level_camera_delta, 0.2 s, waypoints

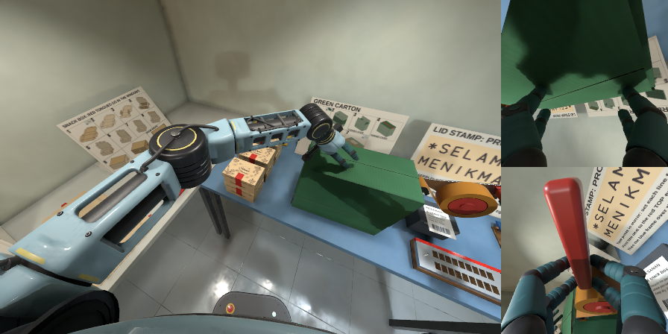R 712 392 230, 3 14 99, 25 96 -15, 16, tips 18 -19 129, 19 13 128, -19 16 128, -19 -16 129. L 291 389 418, 64 71 31, -44 0 90, 105, tips 19 61 131, 19 -61 131, -19 -60 131, -19 60 131. Base. Head 6 49. Camera 669, 0 75 66, 100 0 0

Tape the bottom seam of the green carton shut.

R492448505493499478485t500514494i500481490m500475487r500524488 L500506501500499500485t502499500i500503501m500500500r500500500 B500500500 E501500
